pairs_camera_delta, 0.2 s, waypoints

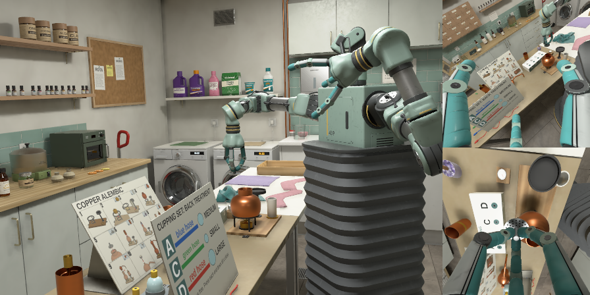R 55 87 1845, 4 99 13, 70 7 -71, 6, tips 0 -11 146, 10 5 146, -10 5 146. L 250 -163 1206, -64 35 69, 64 -25 72, 142, tips 0 82 147, 71 -41 147, -71 -41 147. Base. Camera 569, -4 -99 -13

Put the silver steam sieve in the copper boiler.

R: position x=+27 y=+24 z=-52 rotation rx=-1.0 ry=-10.6 rz=-1.5 grip=-6 thumb thumb_x=+0 thumb_y=+12 thumb_z=-6 index index_x=-15 index_y=-9 index_z=-10 middle middle_x=+16 middle_y=-9 middle_z=-10 | L: position x=+0 y=+0 z=+0 | base forward=+0 left=+0 turn_left=+0.0
